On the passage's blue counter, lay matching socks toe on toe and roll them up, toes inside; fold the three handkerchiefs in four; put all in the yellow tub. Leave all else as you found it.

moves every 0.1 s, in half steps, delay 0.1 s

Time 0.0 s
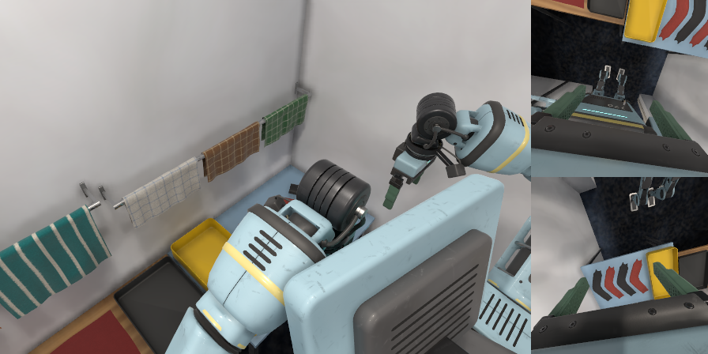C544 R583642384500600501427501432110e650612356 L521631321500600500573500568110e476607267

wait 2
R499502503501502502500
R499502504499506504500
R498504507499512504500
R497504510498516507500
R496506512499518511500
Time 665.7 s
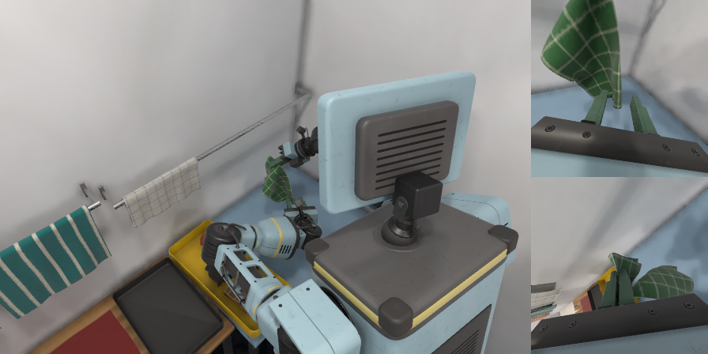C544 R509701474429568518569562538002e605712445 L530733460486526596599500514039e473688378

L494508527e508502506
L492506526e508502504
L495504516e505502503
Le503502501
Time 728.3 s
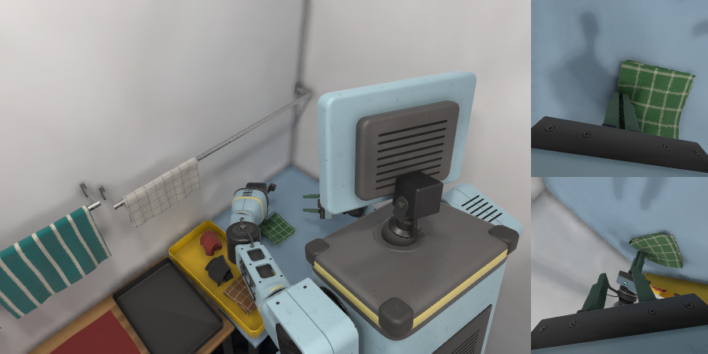C544 R543741464427550546499566425040e636750396 L505774465518597516566500425004e488695384

hold
hold
hold
L500488500498500501508
L500478500497500503512
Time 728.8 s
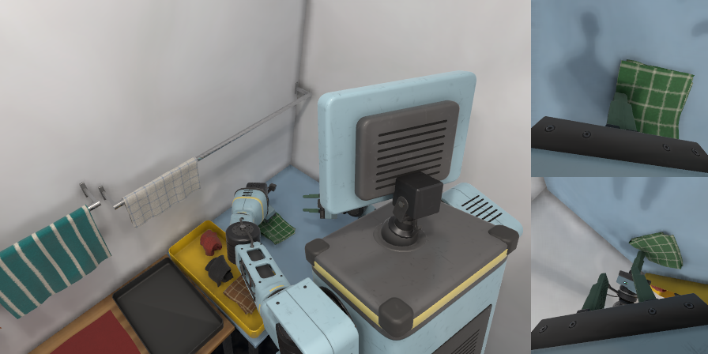C544 R542741464427550546499566425040e636750396 L505773465518597516566500425000e487695384

L500476500497500503500
L499484498497500503512
L498490501497500503500
L499494503496498506512
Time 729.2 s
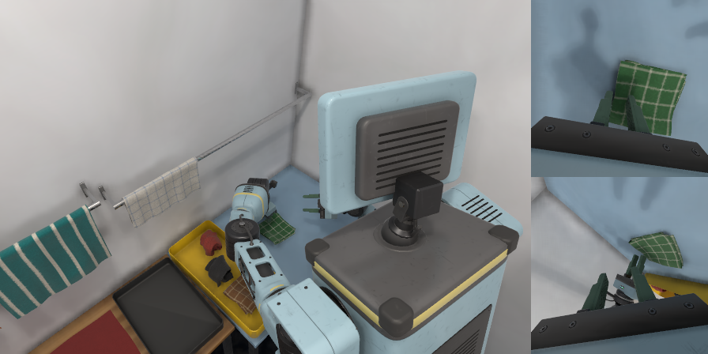C544 R542741464427550546499566425040e636750396 L505769465516598514566500425024e487692385

L499498503496498506500
L499500503496498506500
L498510501
L502518499
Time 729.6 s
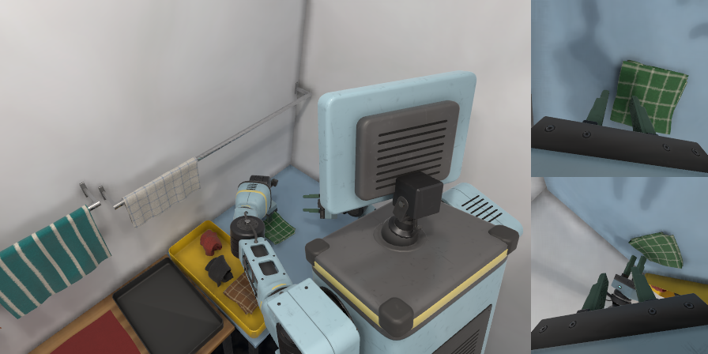C544 R543741464427550546499566425040e636750396 L504769466512599511567500426036e490692386

L500520500
L500516500
L501514502
L503514501
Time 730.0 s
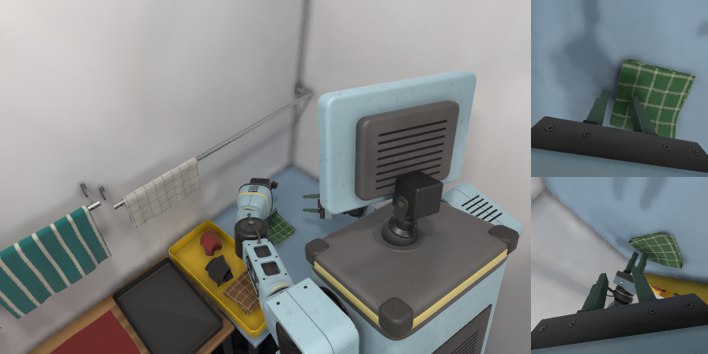C544 R542741464427550546499566425040e636750396 L504773466512599511567500426036e493694387

L500510500
L498506501
L500506500
L500506500
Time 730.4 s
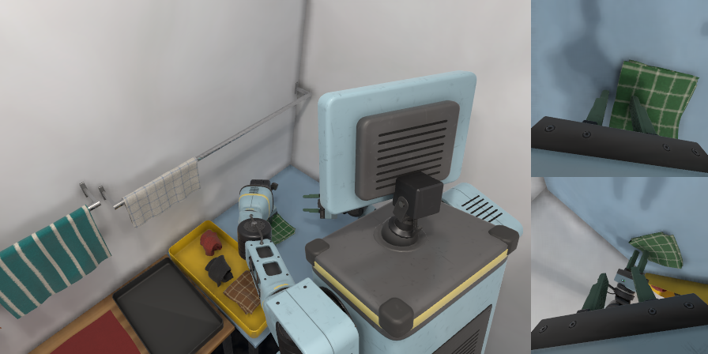C544 R543741464427550546499566425040e636750396 L505774466512599511567500426036e495695387

hold
hold
R500500500 L501506497500500500496
L503504495
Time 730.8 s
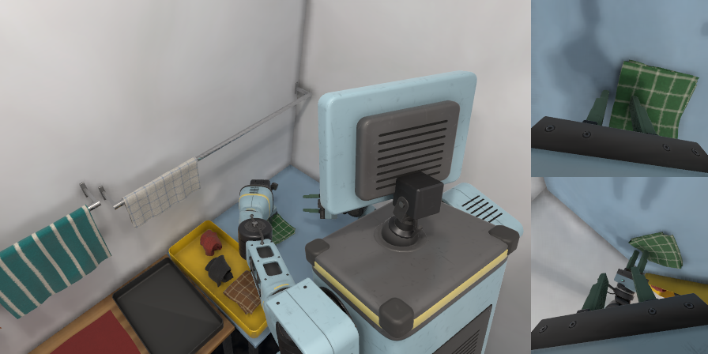C544 R543741464427550546499566425040e636750396 L505774466512599510567500426036e495695387

L504504494
L503504497500500500496
L504504494
L504504494500500500496
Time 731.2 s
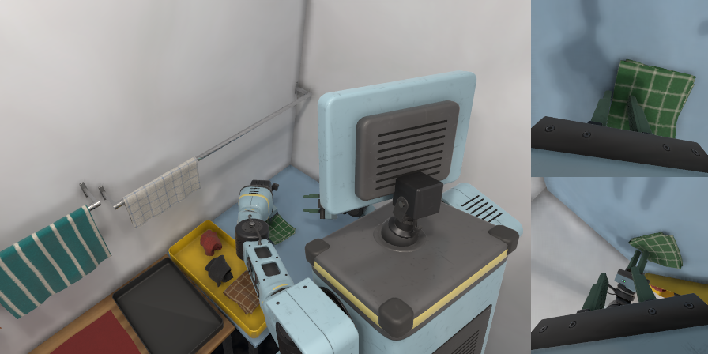C544 R543741464427550546499566425040e636750396 L505774465512599510567500426028e494695387

L504504494
L503504495500500500496e491494499
L504504494
L504506494500500500496
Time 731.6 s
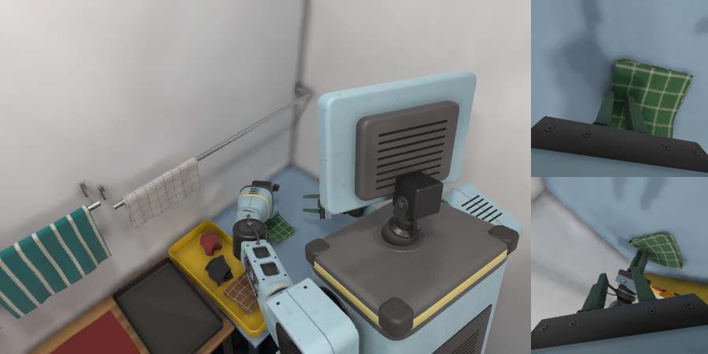C544 R543741464427550546499566425040e636750396 L506774464512599510567500426020e492694386

L504506494
L504506494500500500496
L504506494
L503506495500500500497
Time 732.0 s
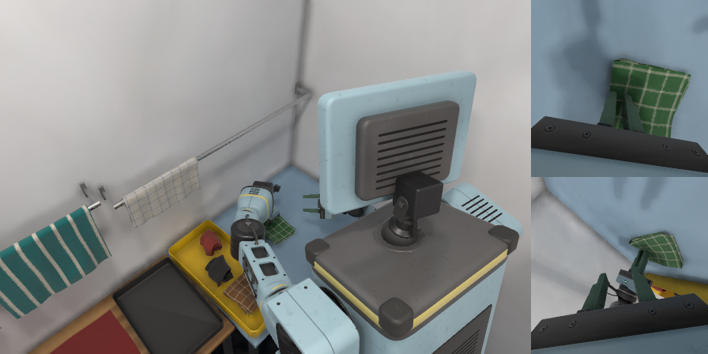C544 R543741464427550546499566425040e636750396 L507774463512599511567500426012e490694386

hold
L501506497498500501497
hold
L501506497500500500497
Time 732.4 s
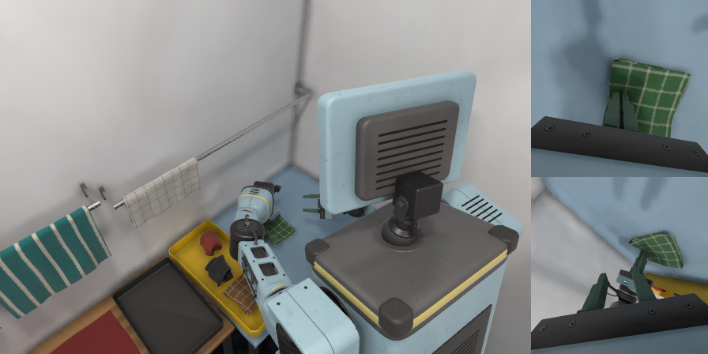C544 R543741464427550546499566425040e636750396 L507774463511599510567500426002e490693386

hold
hold
L501492497499500496509
L499480498496500495514
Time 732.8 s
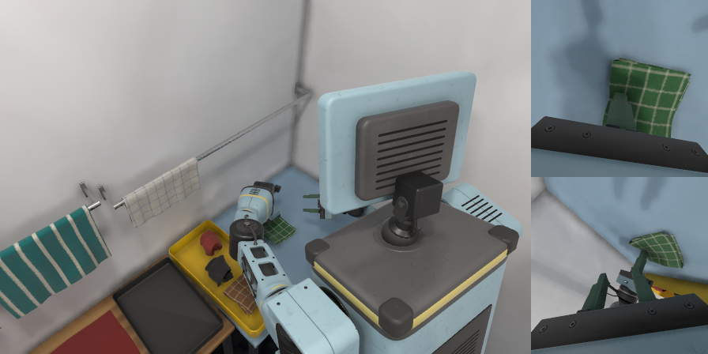C544 R543741464427550546499566425040e636750396 L507774463511599511567501426000e489693386

L498476501498500494500
L500480500498500494516
L497488499496500495500
L496490501494500494518
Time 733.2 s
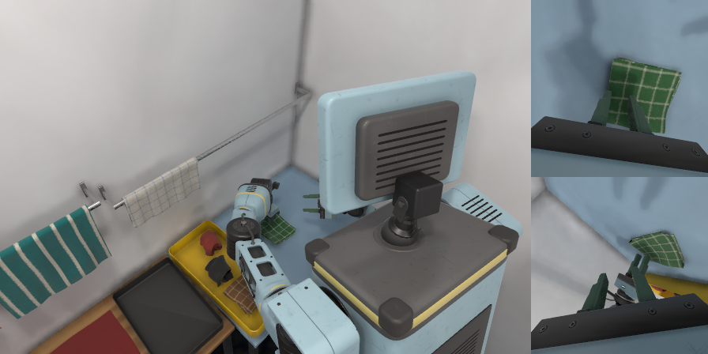C544 R543741464427550546499566425040e636750396 L507770463515598509567497426028e487692385

L496494501494500494500
L496498501494500494500
L498500501496500495500
hold
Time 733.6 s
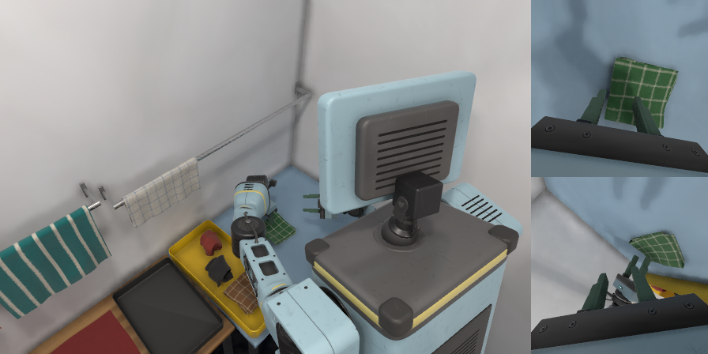C544 R543741464427550546499566425040e636750396 L506768463519598505567491426046e491692387

hold
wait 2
L497500499
hold
hold
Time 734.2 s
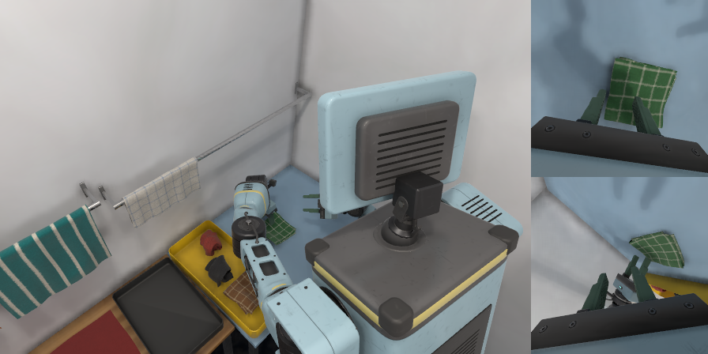C544 R543741464427550546499566425040e636750396 L506768463521598504567489426046e491692387

hold
L501512504500498500500
L501522504502496499497
L501524504502494499500
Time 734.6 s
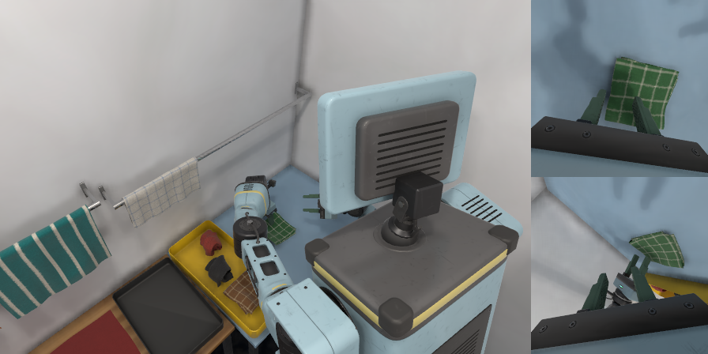C544 R543741464427550546499566425040e636750396 L506770463521598505567489427045e492693387

L499520504
L503516503
L503512501
L500508500
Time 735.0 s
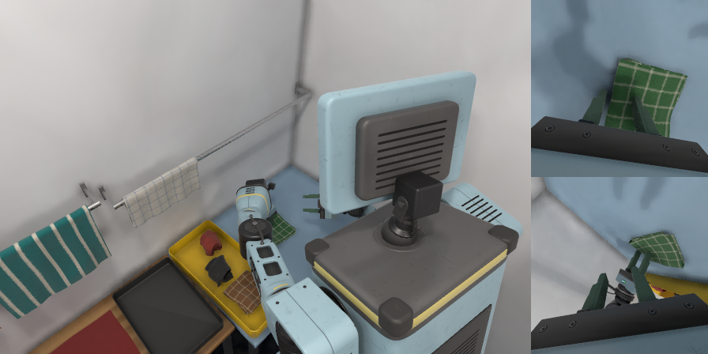C544 R543741464427550546499566425040e636750396 L506774464521598506569490428043e496695387

L500510500
L500510500500498500500
hold
hold
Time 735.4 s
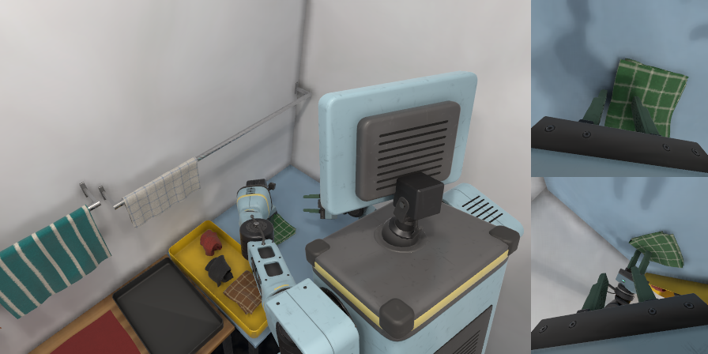C544 R543741464427550546499566425040e636750396 L506774464520598507570491429042e497695388

hold
L500510500503502503503
L499508498509502508497
L501508497
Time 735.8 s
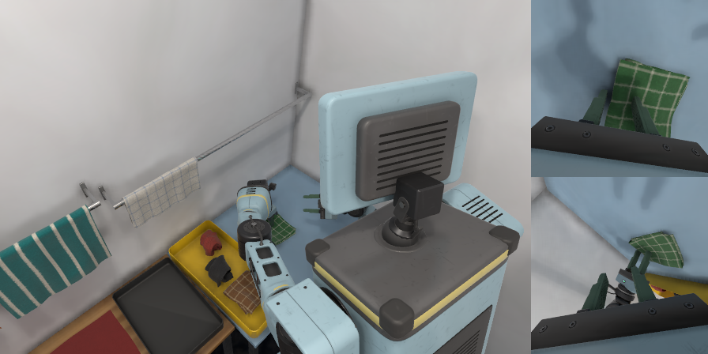C544 R543741464427550546499566425040e636750396 L506774464517598508569494428044e495695387

L501506497
L504506494500500500496
L504506494
L504506494499500498496
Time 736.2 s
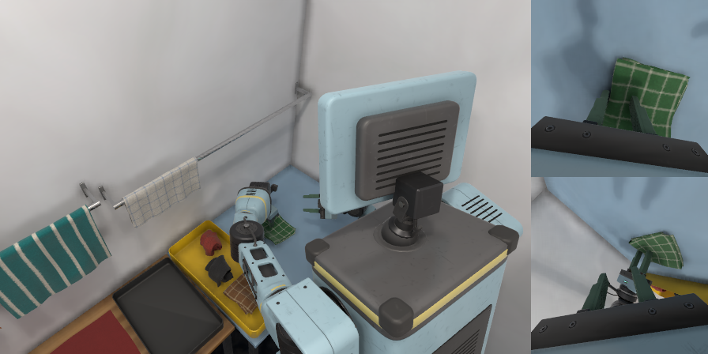C544 R543741464427550546499566425040e636750396 L507774463516598511569496428035e490695385

L504506494
L504506494497500499496
L506506492
L504506492497500499496
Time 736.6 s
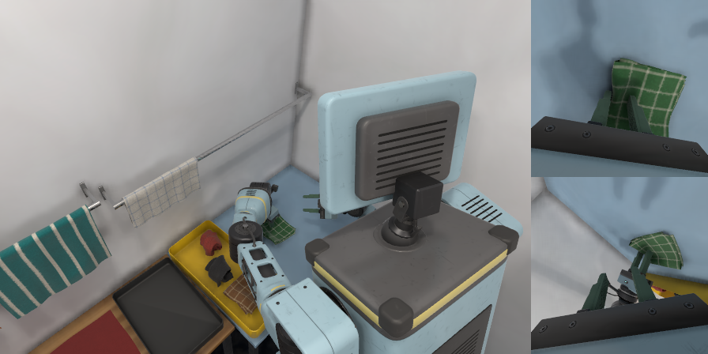C544 R543741464427550546499566425040e636750396 L508774463517598510569495428028e489695385

L504506494
L503506495499500498496
hold
L499506498500500500497
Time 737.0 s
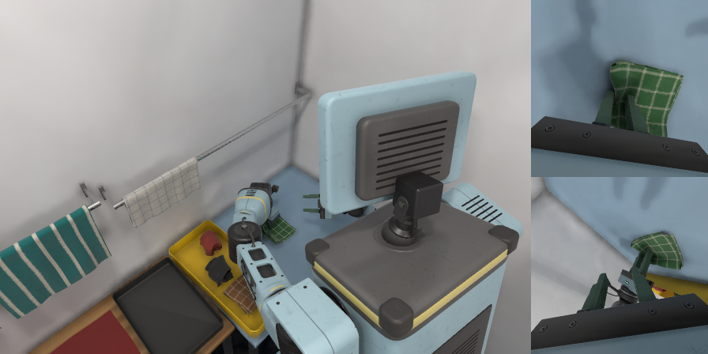C544 R543741464427550546499566425040e636750396 L508774462518598509569494428021e488695385

hold
hold
L501506497498500501495
L503506495497500499500
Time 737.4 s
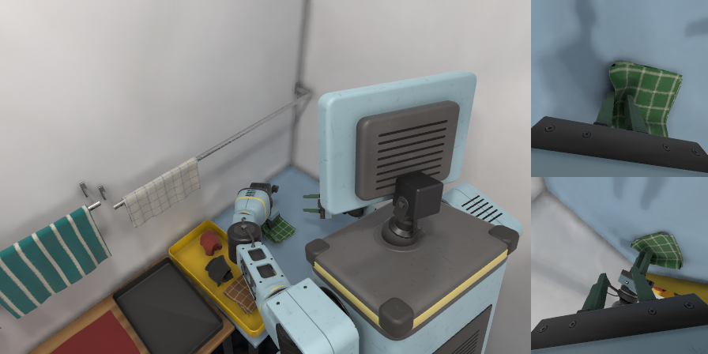C544 R543741464427550546499566425040e636750396 L508774462518598509569494428014e488695384

L504506494497500497496
L504506494497500497500
L506506492497500499497
L506506492e496496499
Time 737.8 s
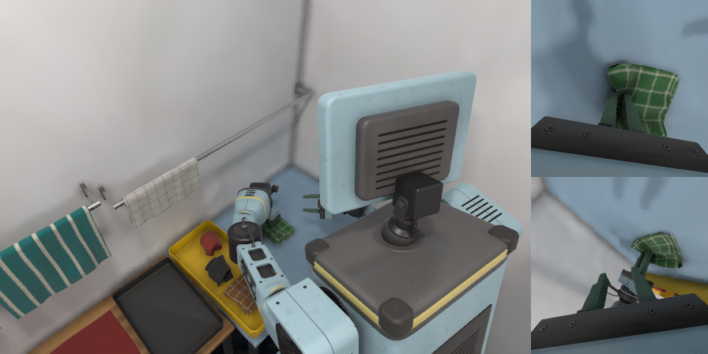C544 R543741464427550546499566425040e636750396 L509774461520598508569492429008e488695385

L503506495498500501497
hold
hold
hold
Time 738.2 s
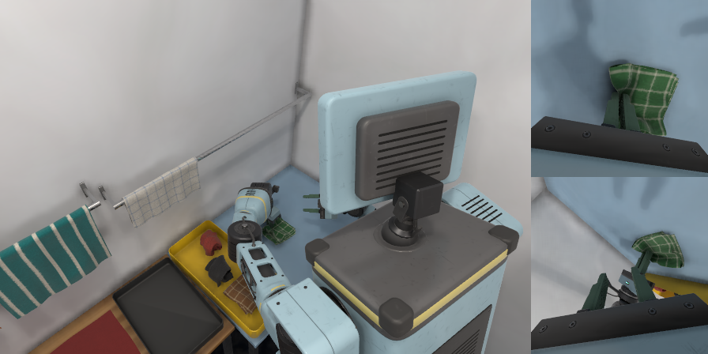C544 R543741464427550546499566425040e636750396 L509774461520598507570491429005e488694385

L503500495
L503490495499500498505
L503484495497500499500
L501478496497500499505
L503474495497500499500
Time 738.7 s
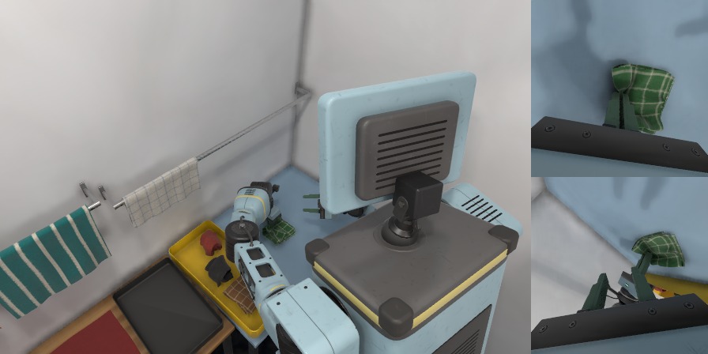C544 R543741464427550546499566425040e636750396 L510772460520598507570490429003e486693384

L503472495497500499505
L504472494
L504470492499500496500
L504468492497500497500
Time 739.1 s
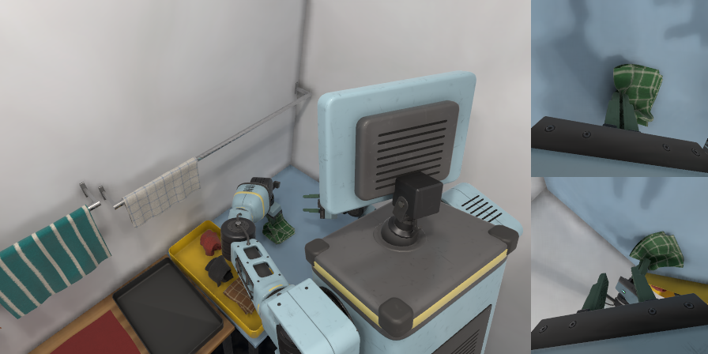C544 R543741464427550546499566425040e636750396 L511766459521598505569489429003e484690384

L506466492497500497500
L507462489495500497500e484474497
L506458485e480470496
L507454483497500497500e478472493
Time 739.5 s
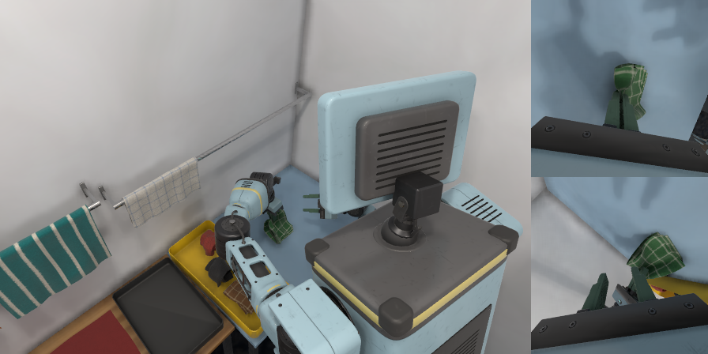C544 R543741464427550546499566425040e636750396 L512758457523597503569486429003e480686383

L507452483497500497500
L506454481495500497500
L506456479495500497500
L505456477
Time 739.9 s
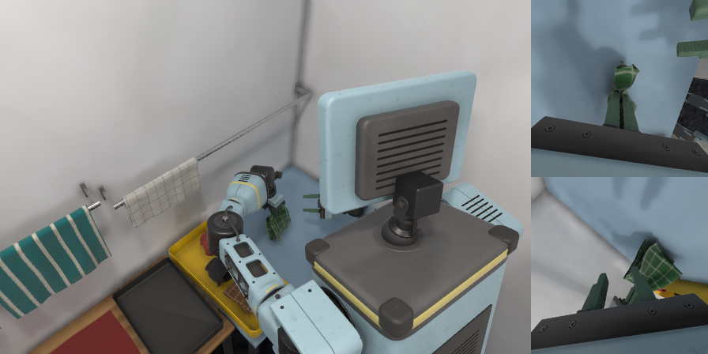C544 R543741464427550546499566425040e636750396 L513748453525597501569483430003e475680381

L507456477497498497500
L506460475495498497500
L505464477
L504480486497500499500
